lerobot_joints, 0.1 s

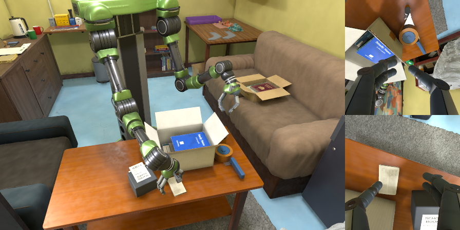R joints 13 35 54 40 -94 84, 663 -277 87, 0 0 -100, -10 -99 0, 86, tips 0 -53 146, 12 51 147, -12 50 147. L joints 5 16 115 10 -83 -148, 612 179 289, 19 -46 -87, 93 38 0, 24, tips 0 21 145, 12 -20 147, -12 -19 147. Torso joints 460. Base. Camera 1167 -691 956, -62 53 -58, 66 75 -2
{"right_j1.pos": 12.5, "right_j2.pos": 34.9, "right_j3.pos": 54.2, "right_j4.pos": 40.0, "right_j5.pos": -93.6, "right_j6.pos": 84.2, "right_grip.pos": 68, "right_thumb_x.pos": 0.0, "right_thumb_y.pos": -52.5, "right_thumb_z.pos": 145.7, "right_index_x.pos": 11.5, "right_index_y.pos": 50.5, "right_index_z.pos": 146.7, "right_middle_x.pos": -11.5, "right_middle_y.pos": 50.3, "right_middle_z.pos": 147.2, "left_j1.pos": 4.8, "left_j2.pos": 15.6, "left_j3.pos": 114.9, "left_j4.pos": 10.1, "left_j5.pos": -82.6, "left_j6.pos": -148.4, "left_grip.pos": 19, "left_thumb_x.pos": 0.0, "left_thumb_y.pos": 21.1, "left_thumb_z.pos": 145.1, "left_index_x.pos": 11.5, "left_index_y.pos": -19.6, "left_index_z.pos": 146.6, "left_middle_x.pos": -11.5, "left_middle_y.pos": -19.5, "left_middle_z.pos": 146.6, "t1.pos": 459.6, "forward.pos": 0.0, "left.pos": 0.0, "turn_left.pos": 0.0}

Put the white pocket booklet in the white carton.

{"right_j1.pos": 10.9, "right_j2.pos": 34.7, "right_j3.pos": 52.4, "right_j4.pos": 40.1, "right_j5.pos": -90.7, "right_j6.pos": 84.6, "right_grip.pos": 69, "right_thumb_x.pos": 0.0, "right_thumb_y.pos": -52.5, "right_thumb_z.pos": 145.7, "right_index_x.pos": 11.5, "right_index_y.pos": 50.7, "right_index_z.pos": 146.7, "right_middle_x.pos": -11.5, "right_middle_y.pos": 51.2, "right_middle_z.pos": 147.2, "left_j1.pos": 4.8, "left_j2.pos": 15.6, "left_j3.pos": 114.9, "left_j4.pos": 10.1, "left_j5.pos": -82.6, "left_j6.pos": -148.4, "left_grip.pos": 19, "left_thumb_x.pos": 0.0, "left_thumb_y.pos": 21.4, "left_thumb_z.pos": 145.2, "left_index_x.pos": 11.5, "left_index_y.pos": -20.0, "left_index_z.pos": 146.7, "left_middle_x.pos": -11.5, "left_middle_y.pos": -19.8, "left_middle_z.pos": 146.7, "t1.pos": 459.6, "forward.pos": 0.0, "left.pos": 0.0, "turn_left.pos": 0.0}
